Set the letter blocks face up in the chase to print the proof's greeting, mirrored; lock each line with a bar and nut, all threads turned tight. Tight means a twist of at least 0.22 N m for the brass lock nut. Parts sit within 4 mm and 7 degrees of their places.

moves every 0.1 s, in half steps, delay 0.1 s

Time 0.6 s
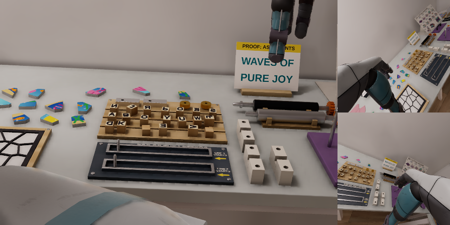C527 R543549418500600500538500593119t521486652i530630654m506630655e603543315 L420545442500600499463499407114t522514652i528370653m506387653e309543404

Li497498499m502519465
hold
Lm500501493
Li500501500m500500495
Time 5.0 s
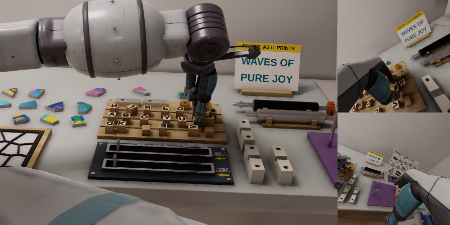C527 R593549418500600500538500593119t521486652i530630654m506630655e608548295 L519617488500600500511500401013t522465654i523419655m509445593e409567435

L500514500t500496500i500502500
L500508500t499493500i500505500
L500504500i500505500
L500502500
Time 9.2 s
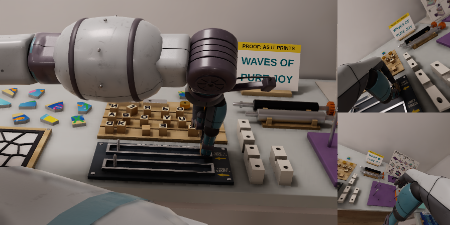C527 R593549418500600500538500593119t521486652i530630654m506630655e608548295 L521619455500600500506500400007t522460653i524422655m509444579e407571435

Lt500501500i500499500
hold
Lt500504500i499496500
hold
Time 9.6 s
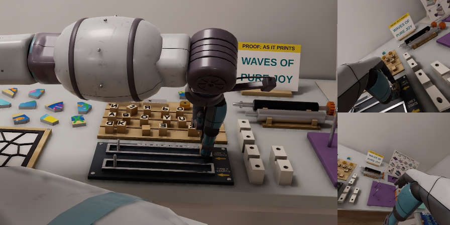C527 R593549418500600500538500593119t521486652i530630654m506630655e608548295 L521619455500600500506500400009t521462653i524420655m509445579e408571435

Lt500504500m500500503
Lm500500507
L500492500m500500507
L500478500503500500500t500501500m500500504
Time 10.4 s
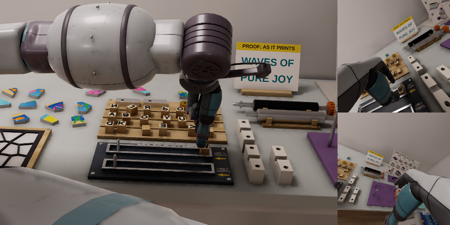C527 R594549418500600500538500593119t521486652i530630654m506630655e608548295 L516612458500600501506501400015t521467653i523416655m509446588e405567436

L402496561497504500500t500499500i500501500m500500503e398496504
L399498563500504500500e394496499
L400498562500504500500i500499500e397500494
L402500561500504500500e400498491
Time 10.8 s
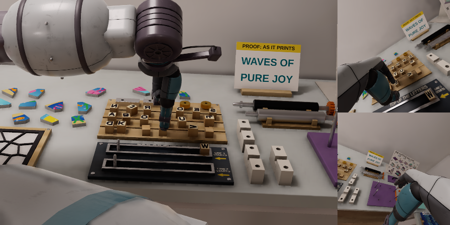C527 R593549418500600500538500593119t521486652i530630654m506630655e608548295 L497611470500600501504501400013t521465653i523418655m509446592e385565437

L403500559500504500500e405496487
L409504554500504500500e413498485
L423504548e429500485
L438512538e446504486
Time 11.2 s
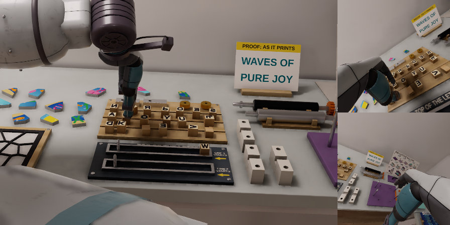C527 R593549418500600500538500593119t521486652i530630654m506630655e608548295 L478611481500600501501501400013t521466653i523419654m509446592e366565434

L455514528e458504488
L473512518
L487508509
L493504504
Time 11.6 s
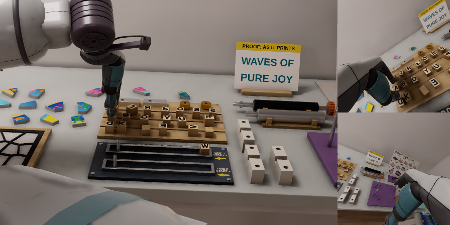C527 R593549418500600500538500593119t521486652i530630654m506630655e608548295 L469613486500600500501500400013t521466653i523419654m509446592e357566432

hold
hold
hold
hold
L502508506
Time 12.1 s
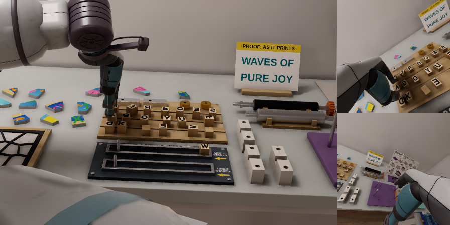C527 R593549418500600500538500593119t521486652i530630654m506630655e608548295 L468613486500600500501500400013t521466653i523419654m509446592e356566431

L502516511498498501500
L501522510498496501500
L501522504
L501520502
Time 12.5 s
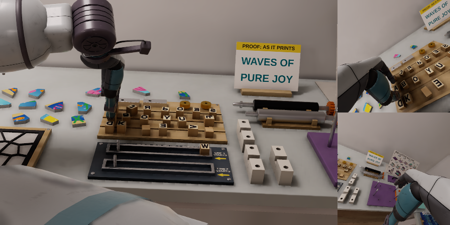C527 R593549418500600500538500593119t521486652i530630654m506630655e608548295 L469616488500600500502500400013t521466653i523419654m509446592e357567432

L500514500t500498500
L498508501t500495500i500503500
L500506500
L500502500t500496500i500503500
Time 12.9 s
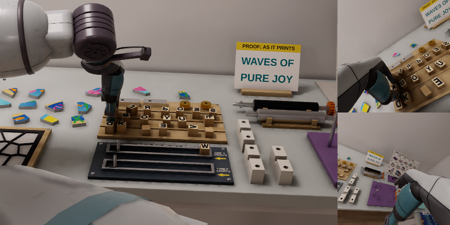C527 R593549418500600500538500593119t521486652i530630654m506630655e608548295 L469619488500600500503500400009t521463653i523420654m509446592e358569432

Lt500496500i500503500
Lt500498500i500501500
Lt501494498i501506498m500500498
L500498500t501490497i502510497m500501496
L500486500t501490497
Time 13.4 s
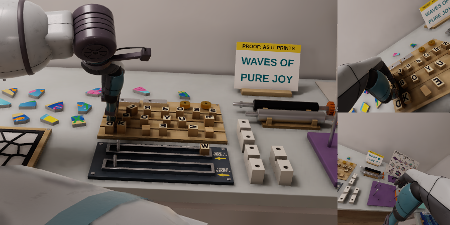C527 R593549418500600500538500593119t521486652i530630654m506630655e608548295 L469619488500600500503500400006t522460653i523422654m509446591e358569431

L502472499t501490497i502510497m500500496
L514456488t501490497i501510497m500500496e510478505
L532452475m500500496e523476509
L560464456m500500496e546484513
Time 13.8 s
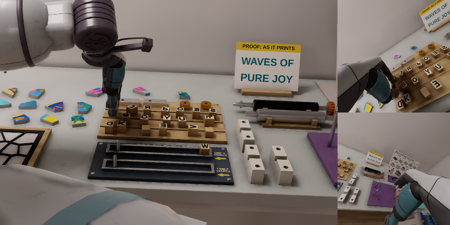C527 R593549418500600500538500593119t521486652i530630654m506630655e608548295 L470614487500600500503500400005t522459653i524422654m509446587e358567432

L582486442500498500500e570496517
L594500435m500500496e582504516
L596502434500498500500e588502514
L595500432500498500500e591502511
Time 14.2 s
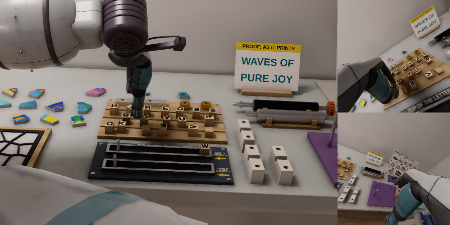C527 R594549418500600500538500593119t521486652i530630654m506630655e608548295 L487610475500600500504500400005t522459653i524422654m509446581e371565435

L592500432m500498498e593502507
L586502437500498500500e590504504
L579502445e582500501
L564508455
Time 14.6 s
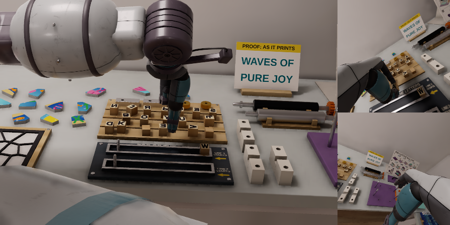C527 R593549418500600500538500593119t521486652i530630654m506630655e608548295 L505610462500600500505500400006t522459653i524422654m509444579e389566437

L551510464
L532512475
L520508486
L510506494
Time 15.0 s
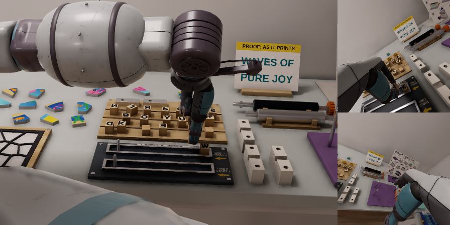C527 R593549418500600500538500593119t521486652i530630654m506630655e608548295 L514612456500600500505500400006t522459653i524422654m509444579e401567436

hold
hold
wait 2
L500508500498498501500
L500516500
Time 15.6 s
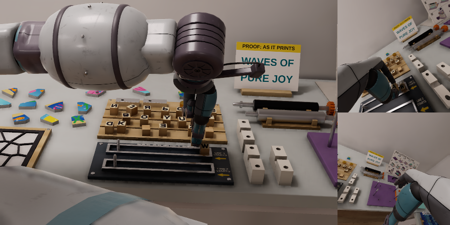C527 R593549418500600500538500593119t521486652i530630654m506630655e608548295 L516613455500600500505500400006t522459653i524422654m509444579e402568436

L500522500500498500500
L500520500
L500518500
L503516500
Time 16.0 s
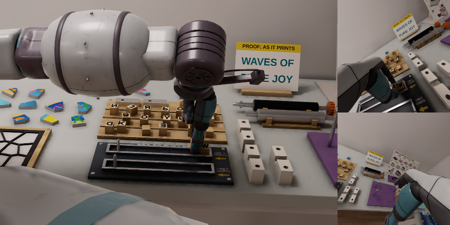C527 R593549418500600500538500593119t521486652i530630654m506630655e608548295 L516616455500600500506500400006t522459653i523422654m509444579e403570436

L503512500e503500500
L504508499e503496500
L503504500
hold
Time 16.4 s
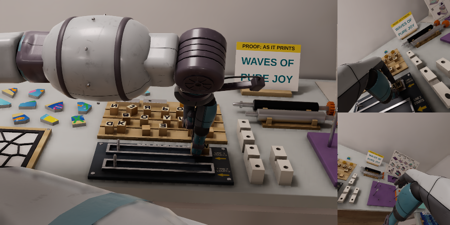C527 R593549418500600500538500593119t521486652i530630654m506630655e608548295 L516619455500600500506500400006t522459653i523422654m509444579e403570436

hold
hold
Lt501495499i501505499
Lt501500500i500501500
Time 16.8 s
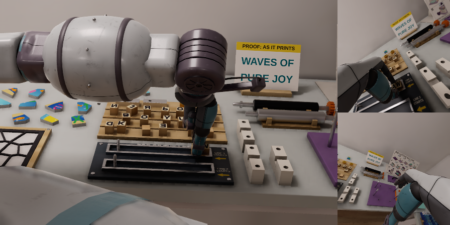C527 R593549418500600500538500593119t521486652i530630654m506630655e608548295 L516619455500600500506500400006t521460653i524422654m509444579e403570436

Lt500501500i500499500
hold
Lt500501500i500499500
Li500499500
Lt500503500i500497500
Lt500502500
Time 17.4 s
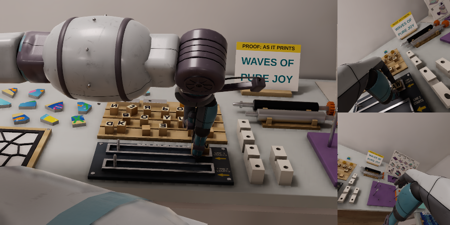C527 R593549418500600500538500593119t521486652i530630654m506630655e608548295 L516619455500600500506500400009t521462653i523420654m509444579e403570436

Lt500504500m500501503
Lm500501508
L500492500i499500500m500502509
L500480500t500501500i499499500m499501509
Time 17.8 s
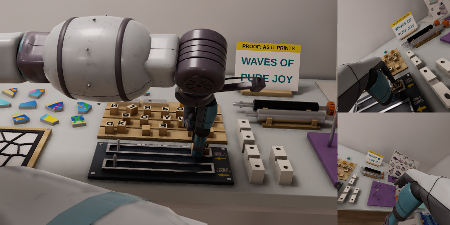C527 R593549418500600500538500593119t521486652i530630654m506630655e608548295 L516619455500600500506500400014t521466653i523418654m509445582e403570436

L496466511t500501500m499500506
L488458532500502500500m500500503
L476464561500506500500i500499500m500499502
L465480585498510501500t500496500i500503500m500499501e454480505
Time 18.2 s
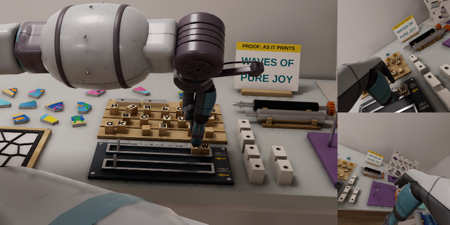C527 R594549418500600500538500593119t521486652i530630654m506630655e608548295 L516613458500600500506500400015t521467653i523416654m508446591e402568436

L461494599500512500500t500499500i500500501m500499501e450488503
L459498606500512500500i500500501e452492502
L463502601500512497500t501495499i501505499m500500499e456498501
L463502592500510497500t500501500i500502499m500500501e462496501
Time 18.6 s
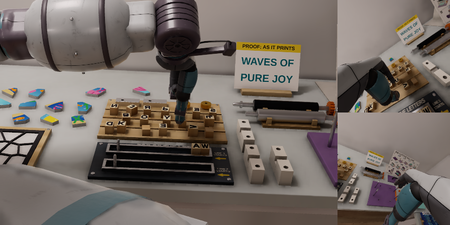C527 R593549418500600500538500593119t521486652i530630654m506630655e608548295 L507611479499600499497499400014t521465653i523417655m509445592e393565437

L468506580502508499500t500501501m500500501
L475512563502506499500t500503501
L484514546502504499500t500501500
L488512529
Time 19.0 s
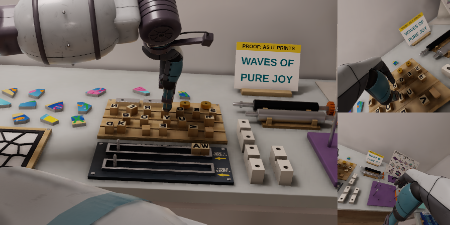C527 R593549418500600500538500593119t521486652i530630654m506630655e608548295 L501612493500600499492499400013t521465653i523419654m509445593e388565437

L495506515
L497504505
hold
L500502500
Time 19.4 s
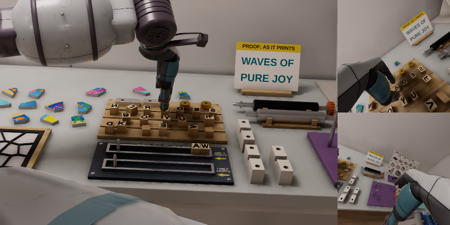C527 R593549418500600500538500593119t521486652i530630654m506630655e608548295 L499614497500600500491500400013t521466653i523418654m509445593e386566437

hold
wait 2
L501506504
L501514507501498502500
L501522507
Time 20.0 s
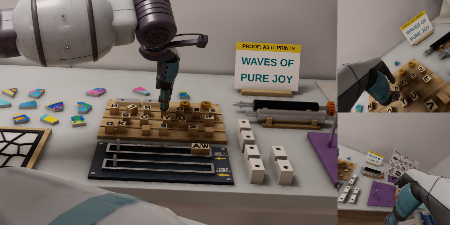C527 R593549418500600500538500593119t521486652i530630654m506630655e608548295 L500614498500600500492500400013t521466653i523418654m509445593e387566437

L501522504
L500518503
L500514500t500499500
L500508500t500495500i500503500e497498500
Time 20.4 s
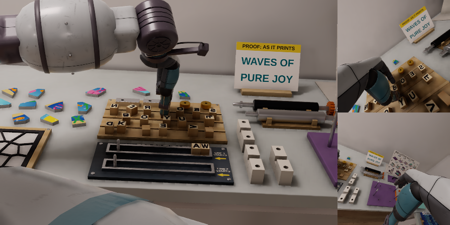C527 R593549418500600500538500593119t521486652i530630654m506630655e608548295 L500618498499600500492500400013t521466653i523418654m509445593e387568437

L500504500
Lt500496500i500503500
Lt500496500i500503500
Lt500499500i500501500
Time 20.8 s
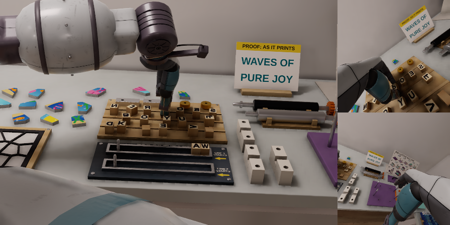C527 R593549418500600500538500593119t521486652i530630654m506630655e608548295 L500619498500600500492500400008t522461653i523421655m509445593e387568437

Lt501495498i501505498m500500497
L500498500t501491497i502509497m500501496
L500486500499500498500t501490497i502510497m500501496
L500470497499502498500i501509498m500500496
L504452486500510500500m500500496
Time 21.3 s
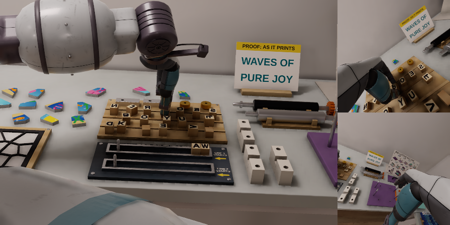C527 R593549418500600500538500593119t521486652i530630654m506630655e608548295 L500618498500600500492500400005t522460653i524422654m509446589e387568437

L511444472500526500500m500500496
L516456454500554500500m500500496e459482498
L518476445500580500500e446492496
L519492442500594500500t501490497m500500496e445504494
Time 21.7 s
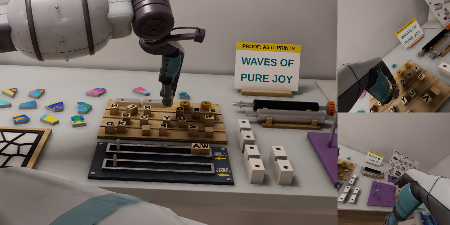C527 R594549418500600500538500593119t521486652i530630654m506630655e608548295 L502609493500600500474500404005t522460653i524422654m509446584e383564437

L520500443499598498500e455514494
L518502445499598498500m500499497e473512497
L520500446499594498500e487504498
L520500446499592498500e506506500
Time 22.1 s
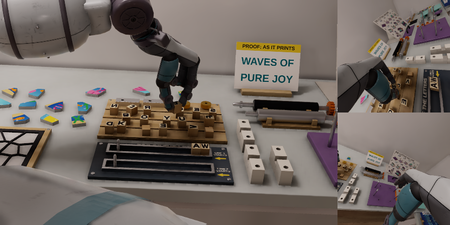C527 R593549418500600500538500593119t521486652i530630654m506630655e608548295 L506608482499600501420500441005t522459652i524422654m509445580e375565436

L521500448497592500500e524518500
L520502446497594500500e544526502
L520502446497596500500e564524503
L523500444497600500500e581522502
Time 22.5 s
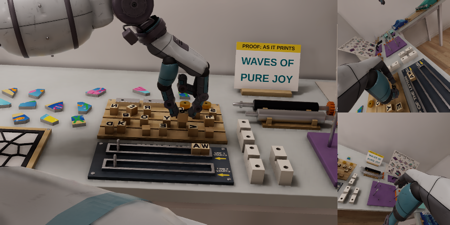C527 R593549418500600500538500593119t521486652i530630654m506630655e608548295 L509608471500600501400500501005t522459652i524422654m509445579e379568436

L523502441497600500500e596516502
L523502441498600501500e604506498
L521500442500600503500e611496494
L523502441500602503500e613478490
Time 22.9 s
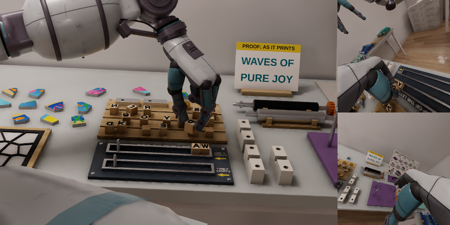C527 R593549418500600500538500593119t521486652i530630654m506630655e608548295 L514608459501600501424500565005t522459652i524422654m509445579e395571436

L523506438500600503500e613474487
L522512439498584504500e596484483
L521520442498560504500e568500484
L518522456500534503500
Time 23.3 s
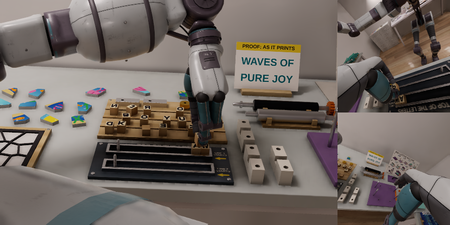C527 R593549418500600500538500593119t521486652i530630654m506630655e608548295 L518608449502600500474500597005t522459652i524422654m509445579e416568434

L509518471
L504510486
L500504494
L500502497
